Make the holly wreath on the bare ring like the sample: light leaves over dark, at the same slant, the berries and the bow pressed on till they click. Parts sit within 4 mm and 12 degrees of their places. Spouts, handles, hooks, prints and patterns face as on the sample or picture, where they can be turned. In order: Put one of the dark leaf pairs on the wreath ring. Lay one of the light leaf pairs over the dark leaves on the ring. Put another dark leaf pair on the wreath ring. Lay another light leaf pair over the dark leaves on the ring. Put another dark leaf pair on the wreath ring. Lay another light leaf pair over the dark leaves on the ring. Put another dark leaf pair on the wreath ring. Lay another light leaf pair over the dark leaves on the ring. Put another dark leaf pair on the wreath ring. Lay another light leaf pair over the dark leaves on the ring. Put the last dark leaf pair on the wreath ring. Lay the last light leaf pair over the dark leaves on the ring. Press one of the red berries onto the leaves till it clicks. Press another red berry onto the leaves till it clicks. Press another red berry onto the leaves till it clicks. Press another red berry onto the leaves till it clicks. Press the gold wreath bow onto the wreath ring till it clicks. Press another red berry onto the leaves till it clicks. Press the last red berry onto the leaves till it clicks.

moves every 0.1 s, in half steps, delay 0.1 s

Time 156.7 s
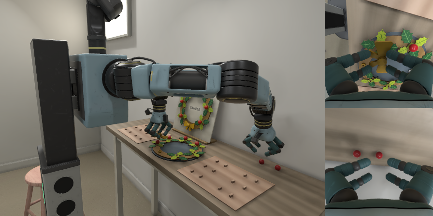C513 R605587438521595523429499571029t519478609i519523609m481522609r481478609e544511371 L496588474500600502571499571027t519521608i519478609m481478609r481522609e457513539

R576528468497518500500 L498532401497532500500
R551534479499512498500 L498538443497518500500
R530534489 L499536472
R512524495 L498526491
R503516500499502498500 L497518497
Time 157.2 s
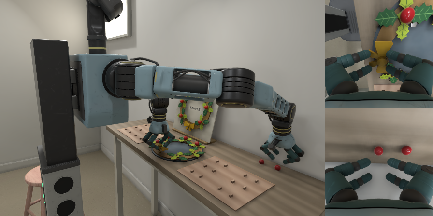C513 R618593433522596519437499577029t519478609i519523609m481522609r481478609e546516379 L497594458500600501582500557027t519521608i519478609m481478609r481522609e468517525

hold
R497502500
L497500500
hold
hold
hold
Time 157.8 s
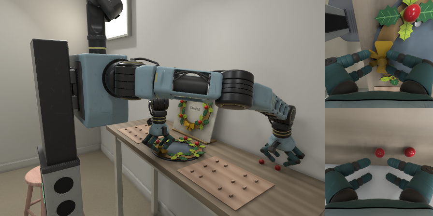C513 R618595433523596519437500578029t519478609i519523609m481522609r481478609e546517380 L497596457500600500582500557027t519521608i519478609m481478609r481522609e468519525

hold
R496498501
R494496502 L497500503
hold
R494496502
Lt500491494i500512493
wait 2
